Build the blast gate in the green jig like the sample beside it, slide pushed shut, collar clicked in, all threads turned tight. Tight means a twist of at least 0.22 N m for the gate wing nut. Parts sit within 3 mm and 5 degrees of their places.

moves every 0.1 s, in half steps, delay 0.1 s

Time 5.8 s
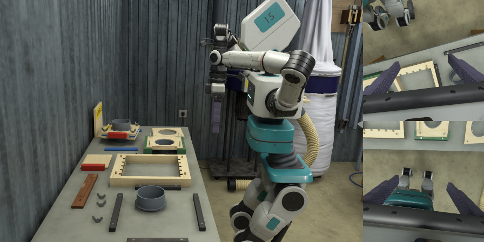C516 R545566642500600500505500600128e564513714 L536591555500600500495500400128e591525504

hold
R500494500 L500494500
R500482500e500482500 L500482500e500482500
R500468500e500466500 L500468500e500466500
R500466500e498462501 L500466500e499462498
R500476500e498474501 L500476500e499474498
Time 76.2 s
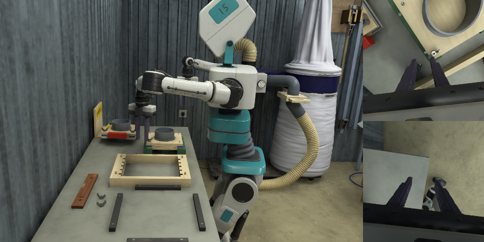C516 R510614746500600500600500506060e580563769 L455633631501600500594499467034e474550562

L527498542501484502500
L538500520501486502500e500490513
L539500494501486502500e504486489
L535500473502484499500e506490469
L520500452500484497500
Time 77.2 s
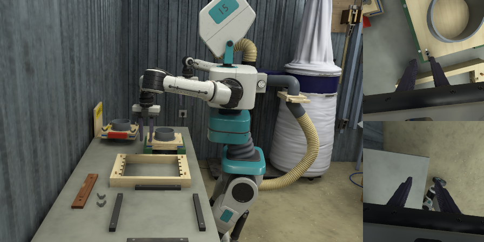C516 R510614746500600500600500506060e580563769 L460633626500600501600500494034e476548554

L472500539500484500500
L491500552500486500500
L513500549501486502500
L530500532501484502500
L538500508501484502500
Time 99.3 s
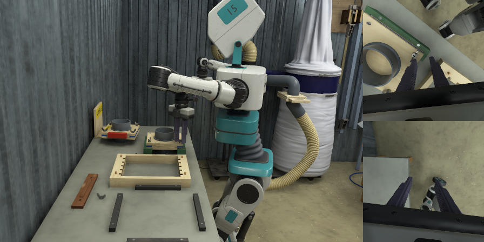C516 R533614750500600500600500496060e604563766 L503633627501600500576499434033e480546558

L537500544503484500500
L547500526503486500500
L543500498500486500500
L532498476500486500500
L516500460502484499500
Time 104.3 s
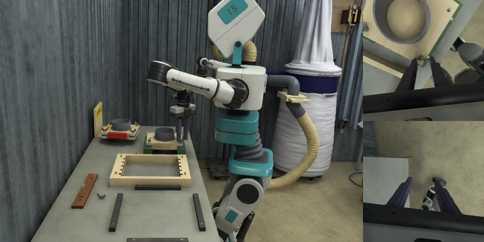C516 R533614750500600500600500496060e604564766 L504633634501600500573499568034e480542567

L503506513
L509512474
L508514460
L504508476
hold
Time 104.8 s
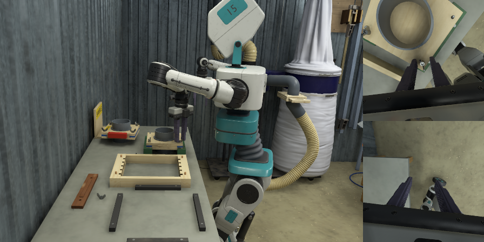C516 R533614750500600500600500496060e604564766 L503635634500600500572499570034e479543567

hold
L500500500500500500466
hold
hold
hold
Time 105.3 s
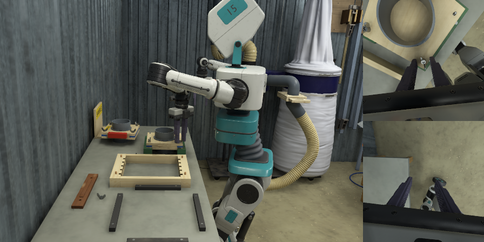C516 R533614750500600500600500496060e604564766 L503635633500600501572499570034e479544566

hold
hold
hold
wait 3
L498500501500536500500
L498500501500572500500
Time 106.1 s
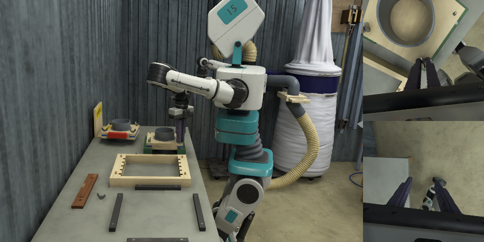C516 R533614750500600500600500496060e604564766 L503635634500600501572499570013e479544566

L498500501500584500500e499500498
L500500500500584500500
L500500500500584500500
L500500500500586500500
L501500502502586499500
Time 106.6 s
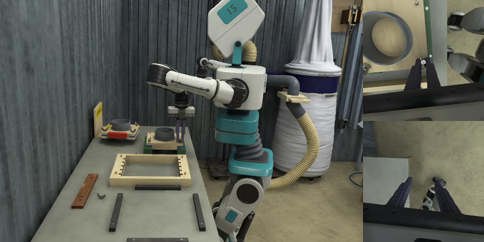C516 R533614750500600500600500496060e604563766 L503635633500600500600500503012e479545566

L501500502502584499500e501500502
L501500502500584500500
L501500502500586500500
L503500500499586498500
L503500500499580498500
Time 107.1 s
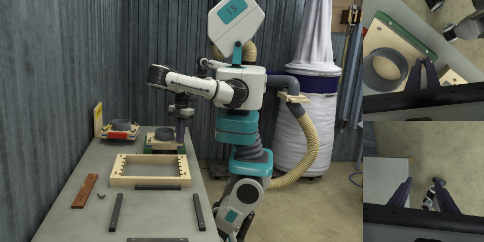C516 R533614750500600500600500496060e604563766 L503635634499600500572501431012e479546566

L503500500499552498500
L503500500499522498500
hold
hold
L503500500499504498526
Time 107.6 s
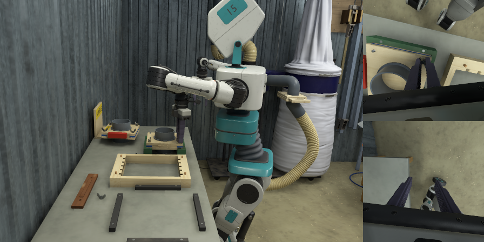C516 R533614750500600500600500496060e604563766 L503635634499600501542501409012e479547565

hold
hold
hold
hold
hold
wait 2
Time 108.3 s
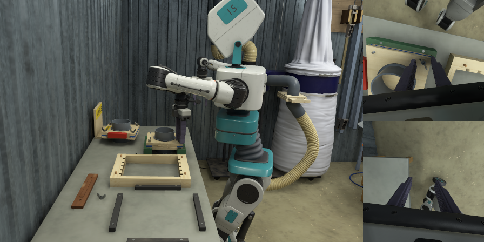C516 R533614750500600500600500496060e604563766 L503635634500600500541500409038e479547566

L500480500
L499456498
L489430496500496500500
L471418493499490498500e515456472
L436440486499480498500
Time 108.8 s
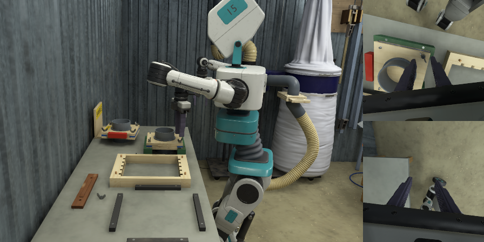C516 R533614750500600500600500496060e604563766 L500622633500600500544500410038e481540562

L405472477500470500500
L390496472500464500500
L388506472500462500500
L385510471498462501500
L386514473500464503500e499512493
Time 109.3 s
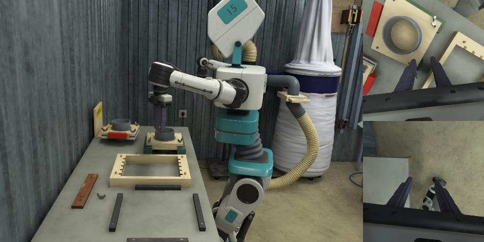C516 R533614750500600500600500496060e604563766 L471619626501600500570499429038e482543552

L392524473500466503500e497512500
L401538476500468503500
L428556482500476503500
L454570489500486503500
L479578497500494503500
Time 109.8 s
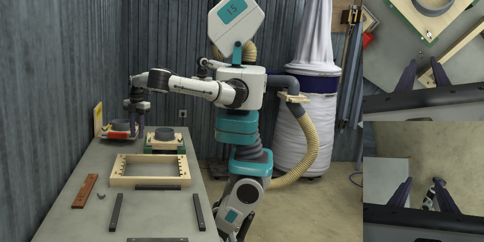C516 R533614750500600500600500496060e604563766 L450629620501600500585499448038e481547553

L493580501
L498566501
L500546500
L500524500
hold
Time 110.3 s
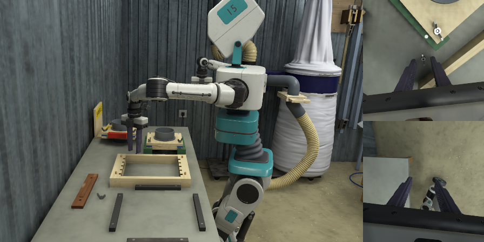C516 R533614750500600500600500496060e604563766 L448646620500600500586500449038e479556555

hold
hold
L500512500
L501526502
L501530502
L500524500
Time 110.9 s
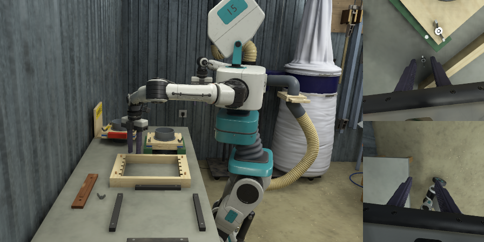C516 R533614750500600500600500496060e604563766 L448650620500600500586500449038e479559556

L500516500
hold
hold
L500498500500498500462
hold
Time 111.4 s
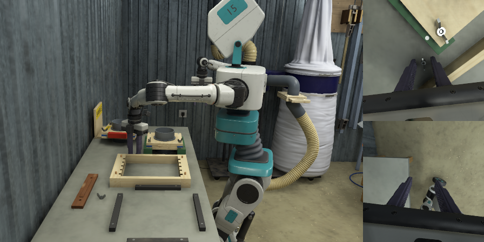C516 R533614750500600500600500496060e604563766 L448653620500600500586500449038e479560556

hold
hold
hold
hold
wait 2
L500482500
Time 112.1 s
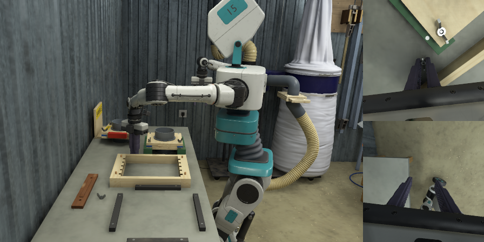C516 R533614750500600500600500496060e604563766 L448652620500600500586500450013e479560556

L500460500e502476496
L504432507500502500500e503462497
L508416519e502458506
L517422548500506500500e497464531
L526440578499510498500e493472558
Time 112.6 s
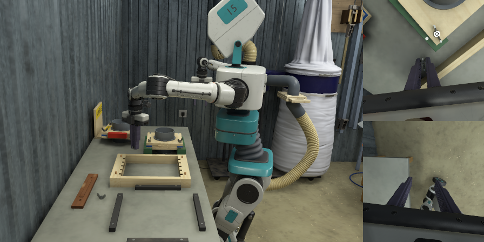C516 R533614750500600500600500496060e604563766 L449639622499600500586501449013e479553556

L531458596499512498500e493478576
L535470604500512500500
L536476605502512499500
L536480603502512499500
L531494594501512502500
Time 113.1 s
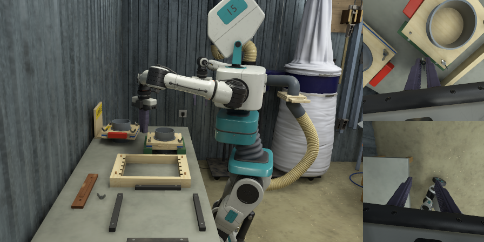C516 R533614750500600500600500496060e604563766 L458627650501600500579499439013e478548582

L526508578501510502500
L514522545
L504530515
L500522500
hold
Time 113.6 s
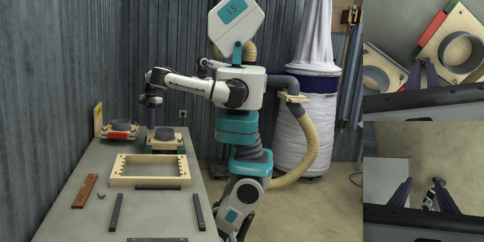C516 R533614750500600500600500496060e604563766 L463631664500600500576500435013e479551591

hold
L500500500
L500502500
L499506498
L499510498
L497508500
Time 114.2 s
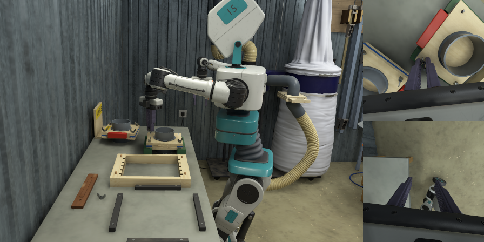C516 R533614750500600500600500496060e604563766 L463632664500600500576500435013e479552591

hold
hold
hold
L502500499
L502500499500500503500
L500500500
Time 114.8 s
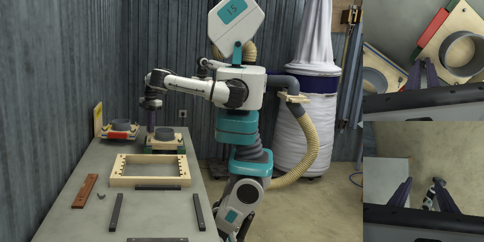C516 R533614750500600500600500496060e604563766 L463633664500600500576500435013e479552591

L500500500500500500500
hold
hold
L500506500
L500512500500506500500
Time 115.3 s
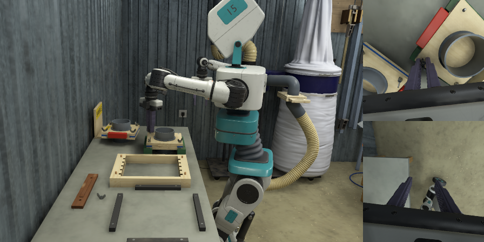C516 R533614750500600500600500496060e604563766 L463633664500600500576500435013e479552591

L500510500500542500500
L500506500500582500500
L498506501500602500500
L498506501500598500500
L500506503500562500500
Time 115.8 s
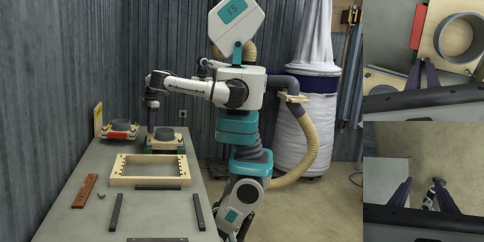C516 R533614750500600500600500496060e604563766 L463634663500600500526500403013e479554591

L500506503500524500500
hold
hold
L500506503500500500522
hold
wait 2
